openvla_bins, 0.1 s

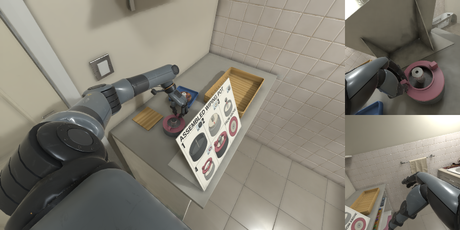R 499 141 295, -24 -18 95, 89 -44 14, 96, tips 17 -13 122, 29 106 123, 6 107 125, -18 107 121. L 30 -4 833, -3 74 68, -89 -33 32, 8, tips 17 -35 123, 25 -60 124, 6 -59 124, -14 -43 56. Base. Head 38 49. Camera 695, 0 -65 -76

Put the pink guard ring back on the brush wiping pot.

128 128 128 128 128 128 255 128 128 128 128 128 128 128 128 128 128 128 128 128 128 127 128 128 128 0 126 140 133 129 123 130 128 122 131 128 128 128 128 128 128 128 128
